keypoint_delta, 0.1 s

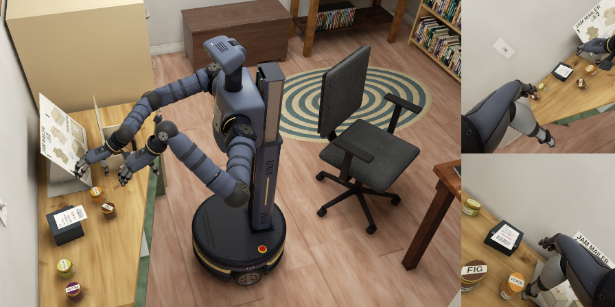R -550 1350 1264, -30 94 -15, -84 -34 -42, 96, tips 15 -12 123, 21 106 124, 4 106 125, -13 106 122, -28 104 103. L -296 1129 1056, 0 100 0, 98 0 22, 96, tips 15 12 123, 21 -106 124, 4 -106 125, -13 -107 122, -28 -104 102. Base. Camera 1513, 1 69 72, 100 -1 0

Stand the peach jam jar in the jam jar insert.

R505535499501500496494500512t500502501i500497501m500497500r500497500l500498502 L500500500 B500500500
